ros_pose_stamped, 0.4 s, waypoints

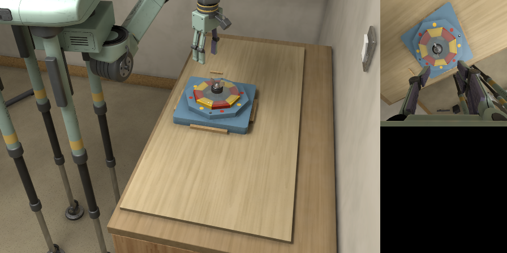R 542 6 1087, 0 0 -100, -61 -79 0, 60. Base. Camera 616 -1156 1771, -8 76 -65, 99 11 0
pose: {position: {x: 0.5418, y: 0.0057, z: 1.0874}, orientation: {x: -0.946, y: 0.325, z: -0.002, w: 0.002}}
gripper: {position: 0.0596}
base: {forward: 0.0000, left: 0.0000, turn_left: 0.000}

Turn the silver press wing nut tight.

pose: {position: {x: 0.5411, y: 0.0056, z: 1.0918}, orientation: {x: -0.946, y: 0.325, z: 0.001, w: 0.001}}
base: {forward: -0.0002, left: 0.0000, turn_left: 0.000}
